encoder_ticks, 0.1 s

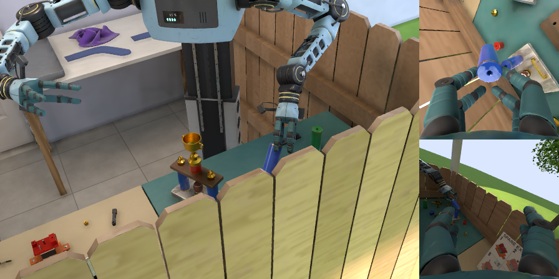R joints 65 64 -73 76 -10 70 153, 541 -226 497, 16 98 -7, 93 -12 35, 112, tips 19 -66 131, 19 66 131, -19 66 131, -19 -66 131. L joints -57 46 15 137 12 -39 34, 357 326 241, 69 -2 -72, -72 7 -69, 30, tips 19 23 131, 19 -23 131, -19 -13 128, -19 12 128. Torso joints 901. Base. Camera 1304 374 1035, -75 -22 -62, -22 97 -8
2792,2779,1221,2911,1929,2844,3789,112,19,-66,131,19,66,131,-19,66,131,-19,-66,131,1400,2566,2214,3611,2186,1601,2433,30,19,23,131,19,-23,131,-19,-13,128,-19,12,128,901,0,0,2048

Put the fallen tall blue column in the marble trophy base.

2793,2778,1220,2911,1929,2843,3789,112,19,-66,131,19,66,131,-19,66,131,-19,-66,131,1341,2433,2344,3610,2404,1642,2496,15,19,17,130,19,-15,129,-19,-16,129,-19,15,129,901,0,0,2048
